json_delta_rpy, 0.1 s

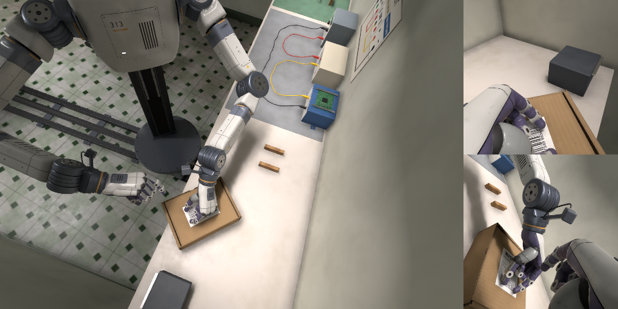R 587 -121 1004, 44 28 -85, 5 94 34, 48, tips 15 4 124, 15 89 125, 7 44 74, -10 40 66, -21 39 60. L 663 -27 894, 5 -62 -79, -100 -8 -1, 16, tips 15 -25 124, 15 -68 126, 6 -43 75, -10 -40 66, -22 -39 60. Base. Camera 831 -33 1720, -36 26 -90, 39 91 10

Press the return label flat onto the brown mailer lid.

{"right": {"grip": 0.52, "thumb": {"thumb_x": -0.1, "thumb_y": -2.8, "thumb_z": 0.1}, "index": {"index_x": -0.1, "index_y": 3.6, "index_z": 0.0}}, "left": {"position": {"x": 0.1, "y": 0.7, "z": 5.0}, "grip": 0.19, "thumb": {"thumb_x": 0.0, "thumb_y": 1.4, "thumb_z": 0.0}, "index": {"index_x": 0.3, "index_y": -2.4, "index_z": 0.0}}}
